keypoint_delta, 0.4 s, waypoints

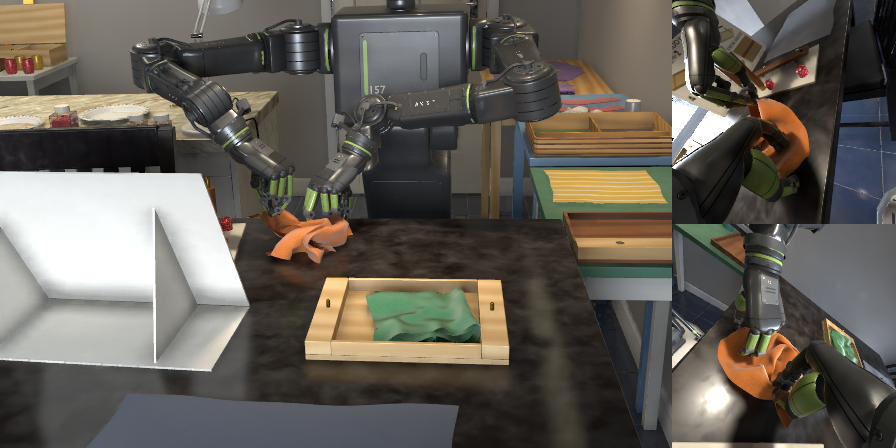R -130 500 1420, 1 100 0, 96 -1 -29, 0, tips 17 33 123, 22 45 124, 5 40 122, -10 43 56, -22 42 51. L -36 557 1495, 0 100 -1, 82 1 57, 43, tips 15 -17 124, 23 -76 125, 6 -76 125, -10 -40 66, -21 -39 60. Base. Camera 1482, -2 35 94, 100 4 0

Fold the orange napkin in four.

R500500500495500501503500498t503529487i496486493m499491493r500500500l500500500 L500506500489500493514501510t501495501i501504501m500504501r500500500l500500500 B500500500
